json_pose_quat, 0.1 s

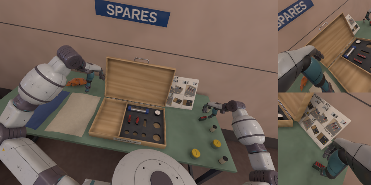R 853 -514 107, 0 1 -100, 90 43 0, 39, tips 21 28 153, 29 88 155, 5 88 154. L 680 378 382, 1 0 -100, -94 33 -1, 119, tips 21 14 152, 30 -130 154, 6 -130 154. Base. Camera 62 102 928, 74 0 -67, 11 -98 13
{"right": {"position": [0.853, -0.514, 0.107], "rotation": [0.004, -0.532, -0.847, -0.004], "gripper": 0.039, "thumb": [0.021, 0.028, 0.153], "index": [0.029, 0.088, 0.155], "middle": [0.005, 0.088, 0.154]}, "left": {"position": [0.680, 0.378, 0.382], "rotation": [0.003, -0.577, 0.817, -0.003], "gripper": 0.119, "thumb": [0.021, 0.014, 0.152], "index": [0.030, -0.130, 0.154], "middle": [0.006, -0.130, 0.154]}, "base": [0.000, 0.000, 0.000]}

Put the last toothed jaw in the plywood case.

{"right": {"position": [0.866, -0.515, 0.087], "rotation": [-0.001, -0.533, -0.846, -0.004], "thumb": [0.021, 0.029, 0.153], "index": [0.029, 0.087, 0.155]}, "left": {"rotation": [0.002, -0.577, 0.817, -0.003], "thumb": [0.022, 0.014, 0.152]}}
